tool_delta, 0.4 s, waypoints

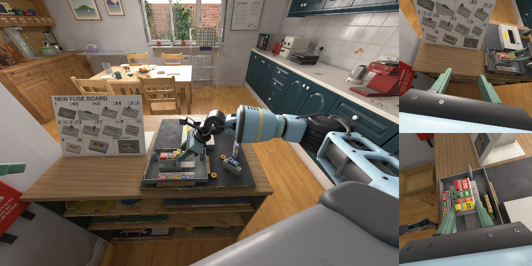R -79 426 374, -64 77 -1, -2 0 100, 44. L -415 232 167, 6 74 67, 100 0 -9, 62. Base. Head -20 40. Camera 533, 0 64 77, 100 0 0

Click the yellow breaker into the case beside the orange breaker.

R481501523500500500490 L500500500500500500500 B500500500 E501500
